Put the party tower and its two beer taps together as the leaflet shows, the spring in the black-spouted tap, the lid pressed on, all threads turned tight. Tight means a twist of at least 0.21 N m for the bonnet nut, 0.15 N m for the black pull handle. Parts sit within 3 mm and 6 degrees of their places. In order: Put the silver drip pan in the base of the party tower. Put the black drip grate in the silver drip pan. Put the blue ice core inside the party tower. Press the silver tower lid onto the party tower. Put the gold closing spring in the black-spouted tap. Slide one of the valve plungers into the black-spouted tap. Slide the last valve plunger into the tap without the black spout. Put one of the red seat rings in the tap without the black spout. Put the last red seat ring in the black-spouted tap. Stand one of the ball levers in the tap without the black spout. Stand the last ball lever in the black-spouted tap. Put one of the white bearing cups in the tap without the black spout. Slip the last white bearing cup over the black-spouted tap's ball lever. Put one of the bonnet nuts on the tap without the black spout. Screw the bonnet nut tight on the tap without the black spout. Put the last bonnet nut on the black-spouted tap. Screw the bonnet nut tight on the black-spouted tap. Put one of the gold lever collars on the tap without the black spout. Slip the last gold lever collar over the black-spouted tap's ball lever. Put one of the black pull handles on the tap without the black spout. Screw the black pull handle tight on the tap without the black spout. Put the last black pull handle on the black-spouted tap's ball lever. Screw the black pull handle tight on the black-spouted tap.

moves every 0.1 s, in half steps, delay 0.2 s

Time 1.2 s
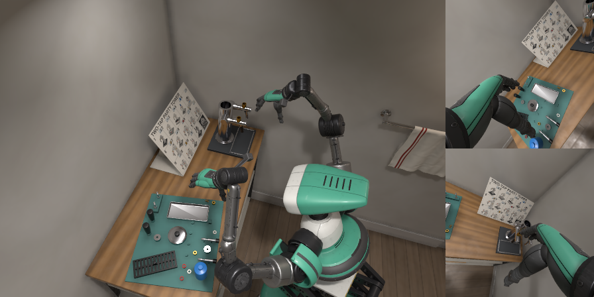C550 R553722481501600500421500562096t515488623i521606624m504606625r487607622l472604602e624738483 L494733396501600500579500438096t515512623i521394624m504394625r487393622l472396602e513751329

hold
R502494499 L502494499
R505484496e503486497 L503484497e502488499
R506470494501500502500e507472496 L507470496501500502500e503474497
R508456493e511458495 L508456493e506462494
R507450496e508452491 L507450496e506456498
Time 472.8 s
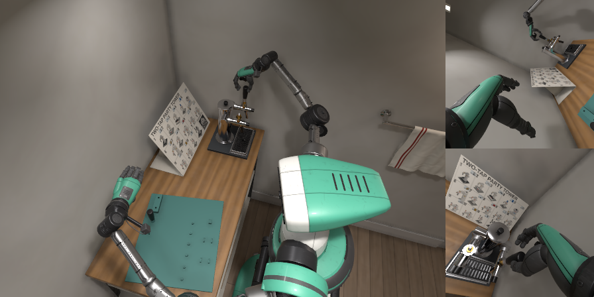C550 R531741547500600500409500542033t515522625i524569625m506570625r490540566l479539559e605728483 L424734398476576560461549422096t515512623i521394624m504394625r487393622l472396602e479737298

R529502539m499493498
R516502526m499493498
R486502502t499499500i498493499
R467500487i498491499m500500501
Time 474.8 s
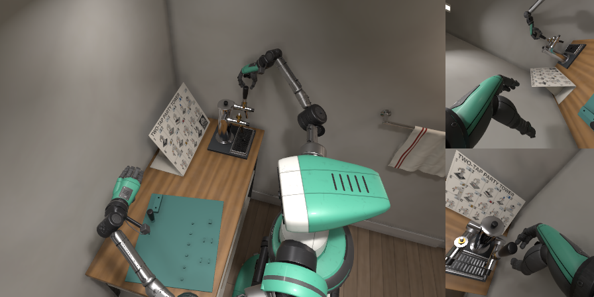C550 R535741554500600500409500542030t515524624i524571625m506568624r490540566l479539559e598729485 L424734398476576560461549422096t515512623i521394624m504394625r487393622l472396602e479737298

R479498458t508505500
R508498460t511509500i500501500
R540500467t512514499
R549500495t505508499
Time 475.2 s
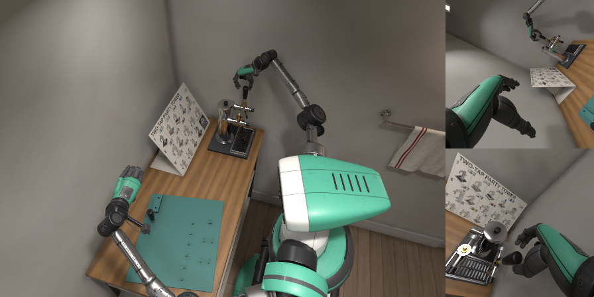C550 R529741550500600500409500542040t508514625i523569625m506569625r490540566l479539559e600729484 L424734399476576560461549422096t515512623i521394624m504394625r487393622l472396602e479737298

R535500525t499501500
R529502541t497498500
R523502541m499493498
R488502535t498498500m499494498
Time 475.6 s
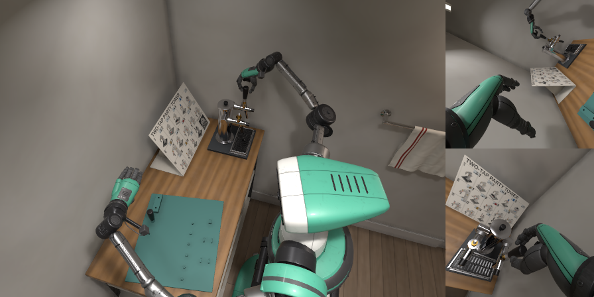C550 R534741546500600500409500541030t519527624i523569625m507575626r490540566l479539559e608726482 L423735398476576560462549422096t515512623i521394624m504394625r487393622l472396602e479737297

R448500527i499492499m500499500
R446500500
R467500475i500499500m500502501
R478500463t503503500i500501500
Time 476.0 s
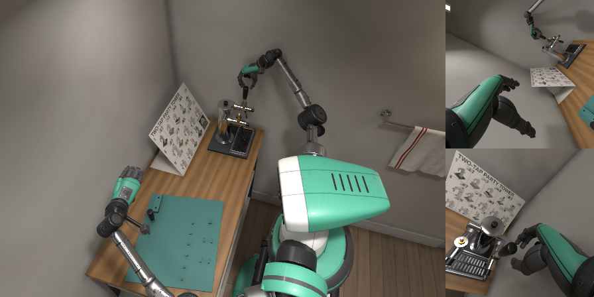C550 R533741555500600500409500542030t515524624i524570625m506568624r490540566l479539559e598729485 L424734398476576560461549422096t515512623i521394624m504394625r487393622l472396602e479737298

R479500460t508505500
R506498458t512509500
R537500465t512513500e575480479
R549500495e548488485
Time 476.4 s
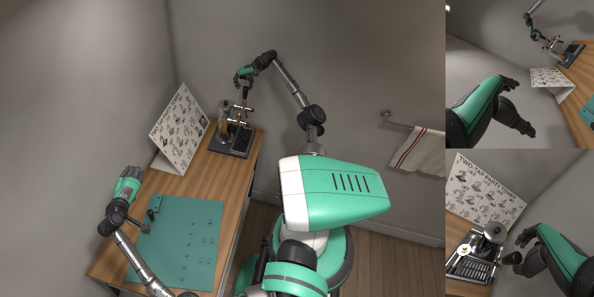C550 R530741550500600500409500542040t507515624i524569625m506570625r490540566l479539559e600729484 L424734399476576560461549422096t515512623i521394624m504394625r487393622l472396602e479737298

R537500526t499501500
R529502541t497498500m500496499
R521502542m500493498
R486502536t498498500m500494498
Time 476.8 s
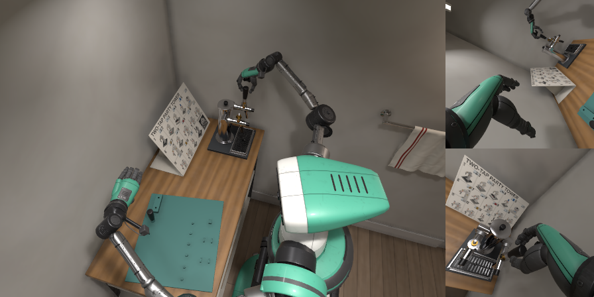C550 R535741547500600500409500541031t519527624i524570625m507576627r490540566l479539559e608726482 L423735398476576560462549422096t515512623i521394624m504394625r487393622l472396602e479738297

R449502526i499492499m500499499
R446500500m500501500
R467500475i500499500
R478498463i500501500m500501501
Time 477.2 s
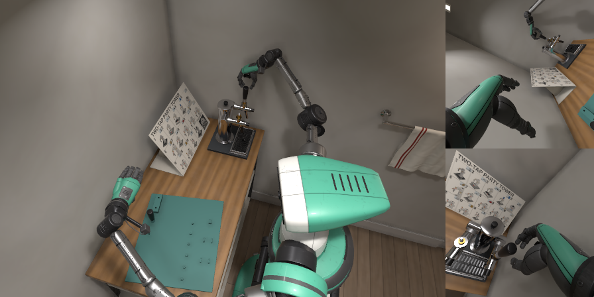C550 R535741554500600500409500542030t515524624i524571625m506568625r490540566l479539559e598729485 L424734398476576560461549422096t515512623i521394624m504394625r487393622l472396602e479737298

R479498458t508505500
R508498458t511509500
R539500465t512514499
R549500495t505509499
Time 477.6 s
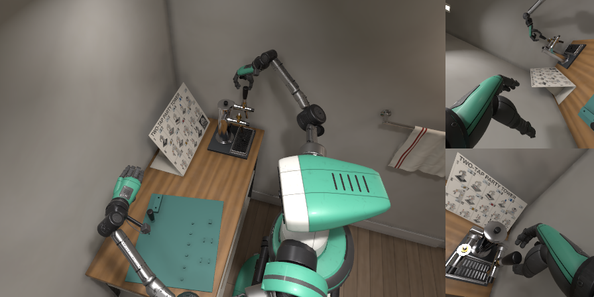C550 R530741550500600500409500542040t508514624i524569625m506570625r490540566l479539559e600729484 L424734399476576560461549422096t515512623i521394624m504394625r487393622l472396602e479737298

R535500527t499501500
R528502542t497497501m499495499
R521502542m499493498
R488502535i499495500m499495498
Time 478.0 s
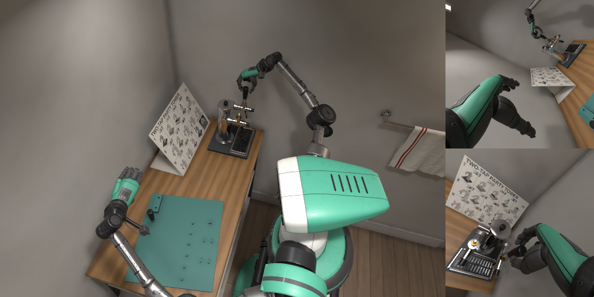C550 R535741547500600500409500541031t518527624i524570625m507576627r490540566l479539559e608726482 L423734397476576560462549422096t515512623i521394624m504394625r487393622l472396602e479737297

R449500526t499499500i498492500m500499500
R445500498i499496500
R467500475i500500499m500501501
R477500461i500501500m500501500
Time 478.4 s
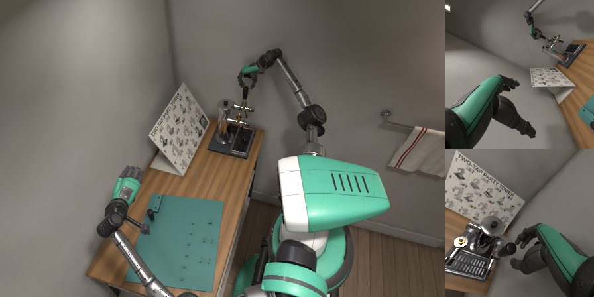C550 R535741554500600500409500542030t516524625i524571626m506569625r490540566l479539559e597729485 L424734398476576560461549422096t515512623i521394624m504394625r487393622l472396602e479737298

R479498460t508505500
R508498460t511509500
R539500463t514513499
R546500494t507511499
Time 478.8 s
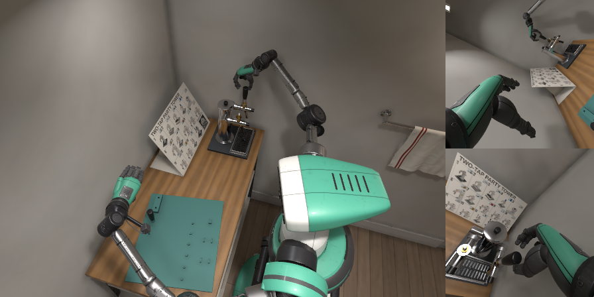C550 R530741550500600500409500542040t506515624i523570626m506570625r490540566l479539559e600729484 L424734399476576560461549422096t515512623i521394624m504394625r487393622l472396602e479737298

R535500525t500501500
R529502541t497498501
R524502539t496496500m500493498
R498500515t498498500i499496499m500494499
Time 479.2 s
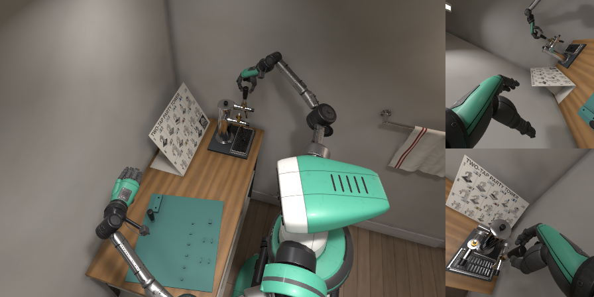C550 R535741547500600500409500541030t519527624i523570626m507575626r490540566l479539559e608725482 L423734397476576560462550422096t515512623i521394624m504394625r487393622l472396602e479737297

R467500489i499492499m500499500
R467498481i499493498
R482498489
Ri500501500
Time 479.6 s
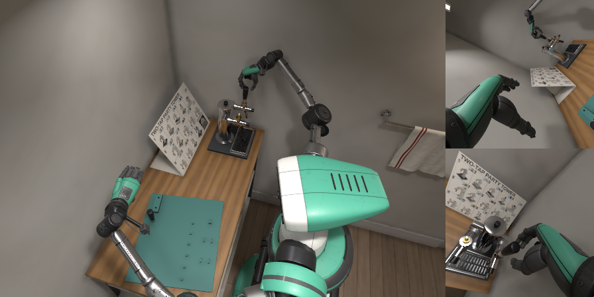C550 R536742552500600500409500542031t515524624i524573626m506568625r490540566l479539559e604727483 L423735399476576560461549422096t515512623i521394624m504394625r487393622l472396602e479737298

hold
hold
hold
hold
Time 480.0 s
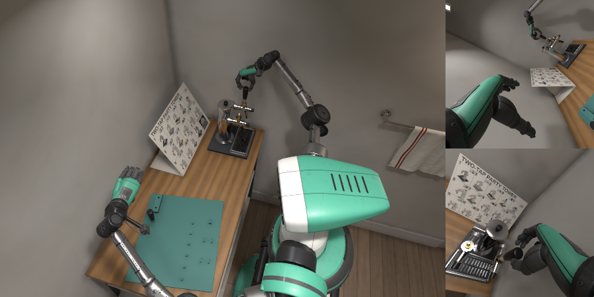C550 R533741550500600500409500542031t515523625i523569625m506569625r490540566l479539559e604727483 L424734398476576560461549422096t515512623i521394624m504394625r487393622l472396602e479737298

R500502500500488500500
R502502499500476500500
R501502502500470500500
R501502502500470500500t500501500
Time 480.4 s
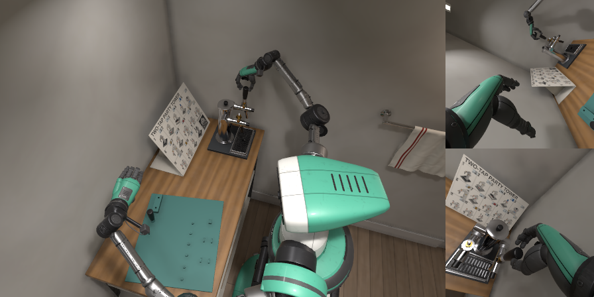C550 R533742550500600500407500537031t515523625i524570625m506569625r490540566l479539559e603728483 L424734398476576560461549422096t515512623i521394624m504394625r487393622l472396602e479737298

R500504500500470500500
R502502499500474500500e473502506
R502502499500484500500
hold
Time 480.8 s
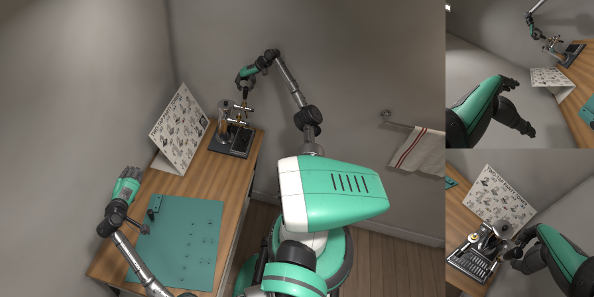C550 R533742550500600500402500519031t515523625i524570625m506569625r490540566l479539559e596730485 L424734398476576560461549422096t515512623i521394624m504394625r487393622l472396602e479737298

R500500500500498500500
hold
hold
hold
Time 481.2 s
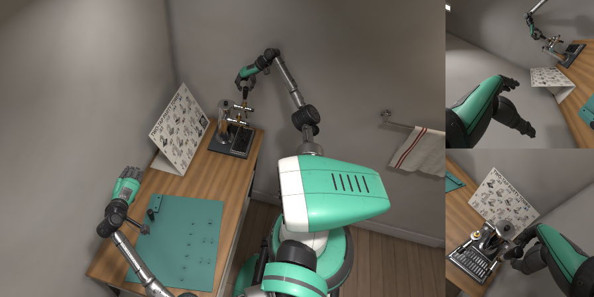C550 R533742550500600500401500511031t515524625i524570625m506569625r490540566l479539559e594730485 L424734398476576560461549422096t515512623i521394624m504394625r487393622l472396602e479737298

Ri500495500m500495500
Ri500489500m500489500
Rt500502500i500495500m500497500
Rt501513497i499498499m500498498r500500499
Rt503530490i498493496m499493495r500500497l500500498
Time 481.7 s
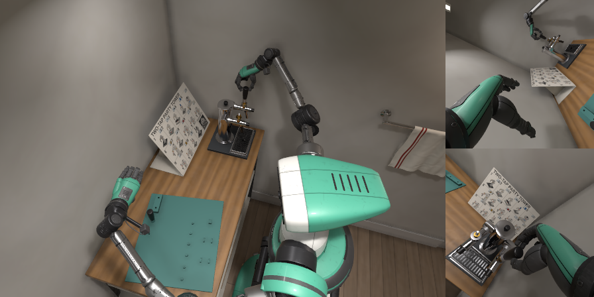C550 R533742550500600500401500511026t515524625i524565626m506565625r490540566l479539559e594730485 L424734398476576560461549422096t515512623i521394624m504394625r487393622l472396602e479737298

Rt505543480i498484493m499485491
R497498499500506500500t505542479i498481492m499484492r500500497l501500497
R497498499500518500500t505542478i497478491m500481491r500500497
R497496499500526500500t505542479l501501498
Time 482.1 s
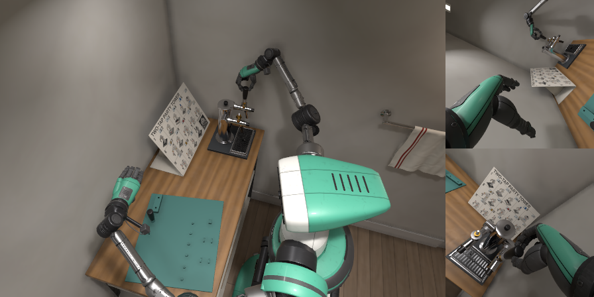C550 R533742550500600500401500512020t516528624i523564625m506563624r490540564l479540558e594730485 L424734398476576560461549422096t515512623i521394624m504394625r487393622l472396602e479737298

R497496499500530500500m499481491r500500497l500500498
R497496499500530500500l500500498
R498496501501530502500
R499496503501530502500t509543478i497480492r500501497l500501498
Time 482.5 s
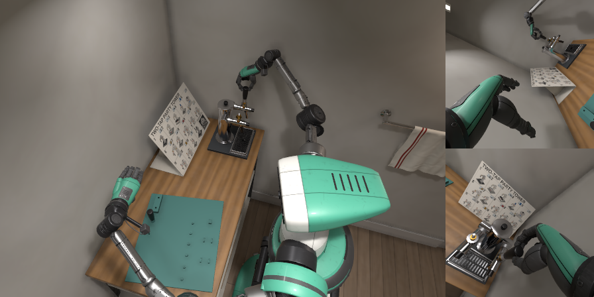C550 R533743550500600500403500524019t514529624i524563624m509563624r490540561l479540555e600728484 L424734398476576560461549422096t515512623i521394624m504394625r487393622l472396602e479737298

R499496503500530500500
R499496503500530500500
R499496503503530501500t510543478r500501499l500501499e516500497
R499496503503532501500
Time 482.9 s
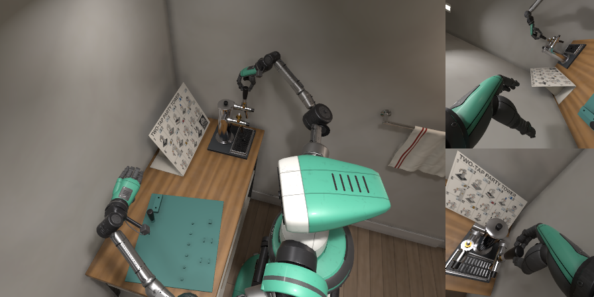C550 R533743550500600499411501546018t512529624i524562624m507563624r490541557l478541552e606726483 L424734398476576560461549422096t515512623i521394624m504394625r487393622l472396602e479737298

R499496503500532500500
R499496504500526500500t512543477m498480490r499501499
R501496504500520500500
R501496504501514502500
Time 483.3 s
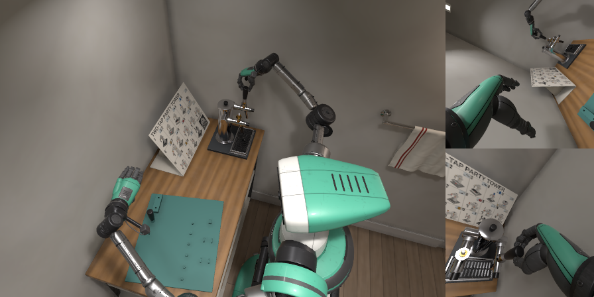C550 R533743550500600500423500563018t511529624i525562624m507563624r490542557l478542552e608726482 L424734398476576560461549422096t515512623i521394624m504394625r487393622l472396602e479737298

R499496504501512502500t514543477m501483491l500500499
R500500500500500500500
hold
Rt514543477i495479491r500501500
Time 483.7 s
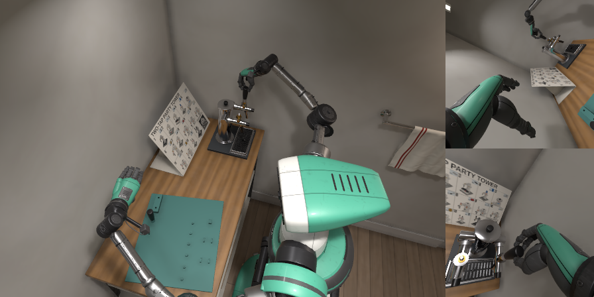C550 R533743550500600499430500571017t511529623i525562624m503561623r490542556l478542551e609726481 L424734398476576560461549422096t515512623i521394624m504394625r487393622l472396602e479737298

hold
hold
Rt514542478i496479491
Rt507521493i498490496m501492496
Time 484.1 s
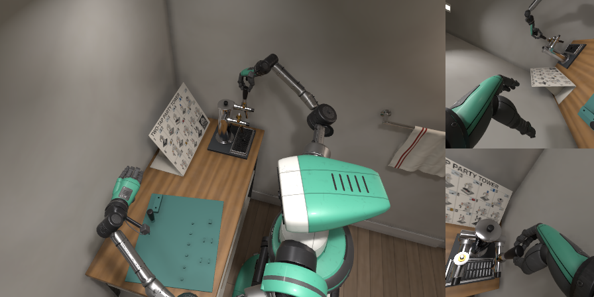C550 R533743550500600499428500569017t512530623i524563625m504561624r490543556l478542551e609726481 L424734398476576560461549422096t515512623i521394624m504394625r487393622l472396602e479737298

Rt500499500i501500500m501500500
Ri501501500m500501500
Rt500499500i500501500m500501500
Rt501499500i499502500m499502500
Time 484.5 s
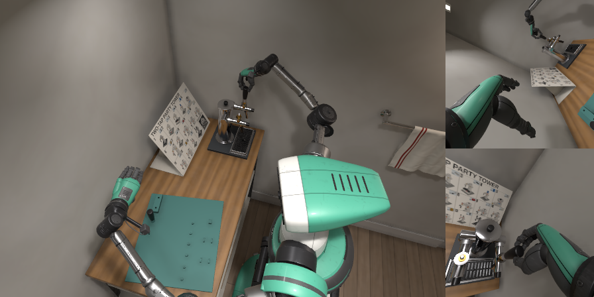C550 R533743550500600499428500569019t511529624i524564625m504562624r490543556l478542551e609726481 L424734398476576560461549422096t515512623i521394624m504394625r487393622l472396602e479737298

Rt501498499i500503500m499503500
Rt502491500i500510500m501511501r500500503l500499501
Rt503490500m502510501r500498506l501498505
Rt503494501i500506500r500499504l501499504
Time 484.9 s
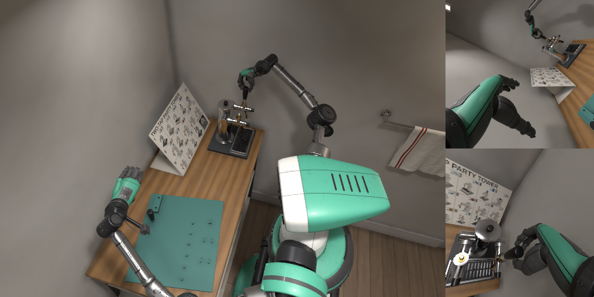C550 R533743550500600499428500570025t512525623i524567625m503565624r490543556l478542551e609726482 L424734398476576560461549422096t515512623i521394624m504394625r487393622l472396602e479737298

Rt502499501m502502501r500498505l501499506
R501496502500492500500r500499504
R499492503502482499500m501500500r500498503l501499504
R499490503502474499500t500501500r500500502l500500502
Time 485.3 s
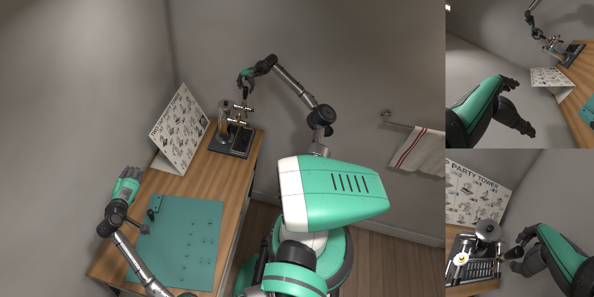C550 R533743550500600499428500570041t515518624i524574625m506574625r490541562l478540556e609726482 L423734398476576560461549422096t515512623i521394624m504394625r487393622l472396602e479737298

R500490500500472500500r500500502
R500482500500480500500l500500501
R499466498500490500500
R491458486
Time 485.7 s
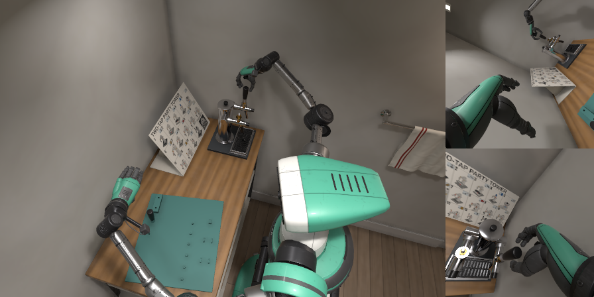C550 R533741550500600500418500558040t515519625i524574625m506574625r490540565l478539559e607727482 L423734398476576560461549422096t515512623i521394624m504394625r487393622l472396602e479737298

R475460466500498500500
R457472442500496500500
R442486422500492500500
R435502411500492500500
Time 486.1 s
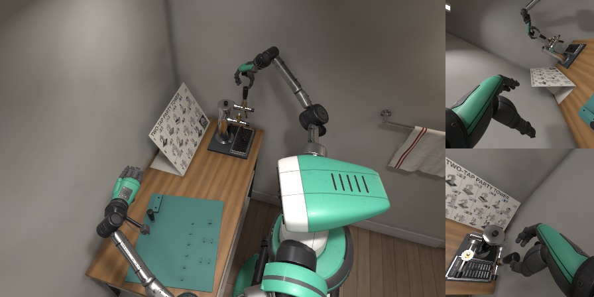C550 R531734547500600500416500554040t515519625i524574625m506574625r490540566l478539560e602728484 L424734398476576560461549422096t515512623i521394624m504394625r487393622l472396602e479737298

R432514408500492500500
R432522410498492501500
R433528412498492501500
R433532412498492501500
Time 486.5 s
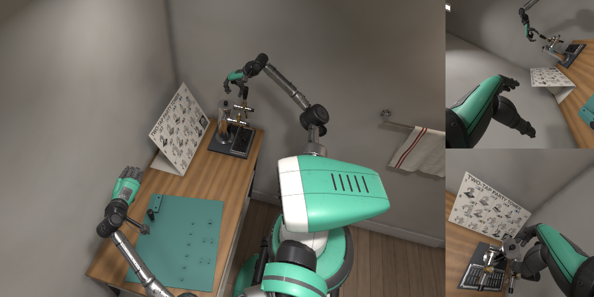C550 R516734528501600501413500548040t515519625i524574625m506574625r490540566l478539560e602728484 L424734398476576560461549422096t515512623i521394624m504394625r487393622l472396602e479737298

R433534412500492500500
R434536414500492500500
R436540415498492501500
R436544415499492503500
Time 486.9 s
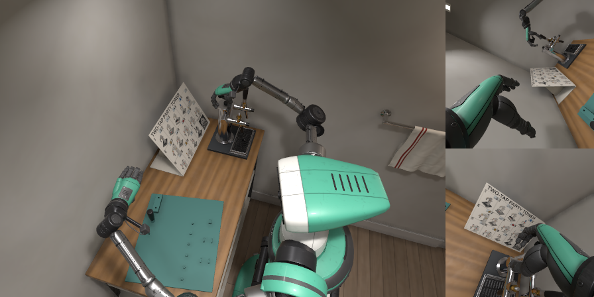C550 R502741510501600501410500543040t515519625i524574625m506574625r490540566l478539560e599729484 L424734398476576560461549422096t515512623i521394624m504394625r487393622l472396602e479737298

R437544417501492502500
R437546417500492500500e449520503
R437546417500492500500
R437548417500492500500
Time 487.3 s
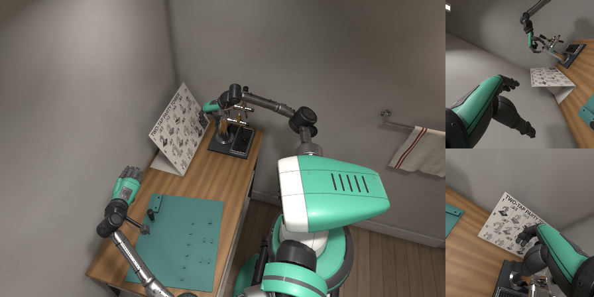C550 R489750493500600500408500538040t515519625i524574625m506574625r490540566l478539560e592733486 L424734398476576560461549422096t515512623i521394624m504394625r487393622l472396602e479737298

R439550416500492500500
R439548416498492501500
R439550418498494501500
R437550419501494502500
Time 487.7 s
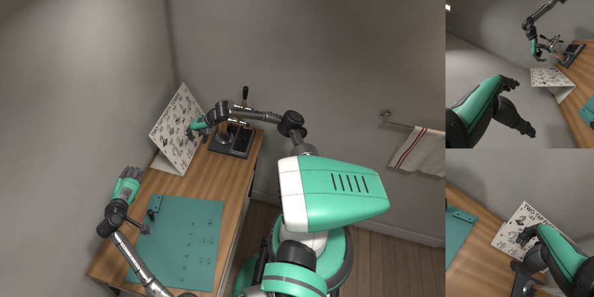C550 R476760476501600500406500533040t515519625i524574625m506574625r490540566l478539560e579739485 L423734398476576560462549422096t515512623i521394624m504394625r487393622l472396602e479737298

R439550418501492502500e433526479
R439548416500492500500e432524475
R439548416500492500500
R437550417501492502500
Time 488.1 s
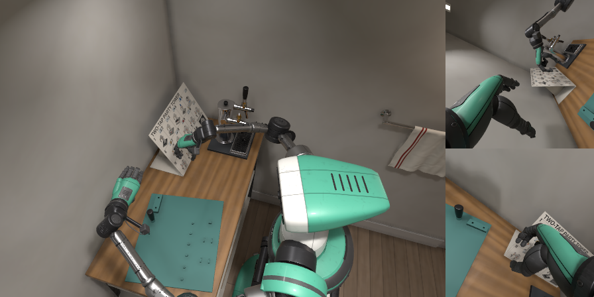C550 R463771459500600500404500528040t515519625i524574625m506574625r490540566l478539560e565745482 L423735398476576560462549422096t515512623i521394624m504394625r487393622l472396602e479737298

R439548416501492502500
R439548418501492502500
R439548418500492500500
R439548416500494500500
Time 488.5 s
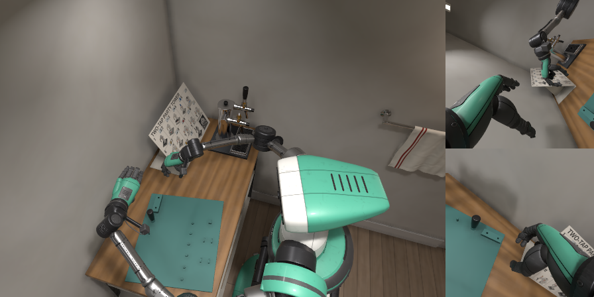C550 R450781442501600500403500523040t515519625i524574625m506574625r490540566l478539560e551751475 L423734398476576560462549422096t515512623i521394624m504394625r487393622l472396602e479737298

R439546416501494502500e440512441
R439546418501492502500
R443542423501492502500
R453534437499494503500
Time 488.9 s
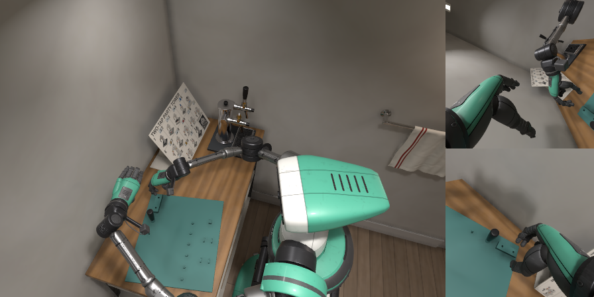C550 R439790427501600500402501519040t515519625i524574625m506574625r490540566l478539560e537755463 L423735398476576560461549422096t515512623i521394624m504394625r487393622l472396602e479737298

R468522458499496503500
R482512476
R492506488
R497502497
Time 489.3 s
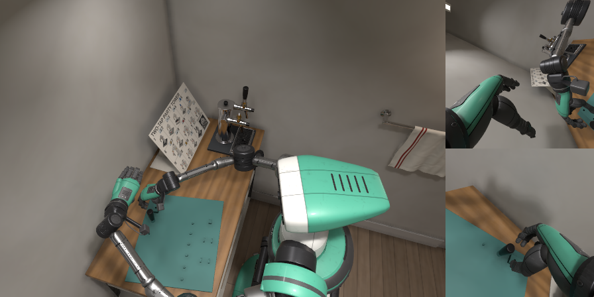C550 R429797413500600500401500514040t515519625i524574625m506574625r490540566l478539560e528757452 L423735398476576560462549422096t515512623i521394624m504394625r487393622l472396602e479737298

hold
R500500500
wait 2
R492510500
R484522501
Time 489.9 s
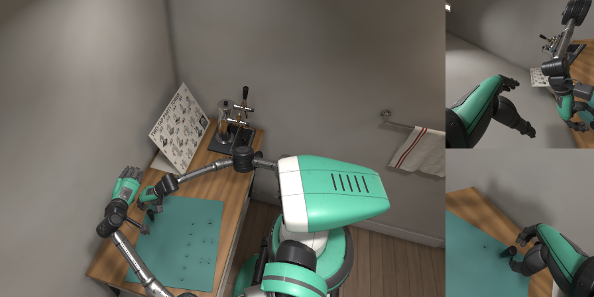C550 R428798412500600500401500514040t515519625i524574625m506574625r490540566l478539560e527757450 L423734398476576560461549422096t515512623i521394624m504394625r487393622l472396602e479737298

R484530501
R492530500
R498528501
R500522500
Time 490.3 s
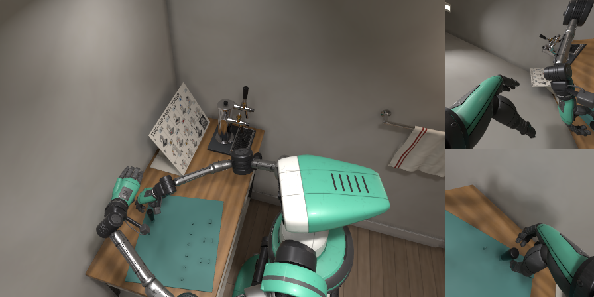C550 R425802413500600500401500514040t515519625i524574625m506574625r490540566l478539560e526758448 L423735398476576560462549422096t515512623i521394624m504394625r487393622l472396602e479737298

R500514500
hold
hold
hold
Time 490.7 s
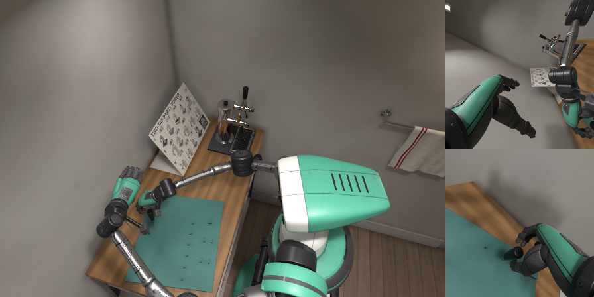C550 R425806412500600500401500514040t515519625i524574625m506574625r490540566l478539560e526760447 L424734398476576560461549422096t515512623i521394624m504394625r487393622l472396602e479737298

Rt500506500i500496501m500496501
hold
Ri499496500m500495500
Rt500505500i499494500m500494500
Rt500505500i500494500m500494500
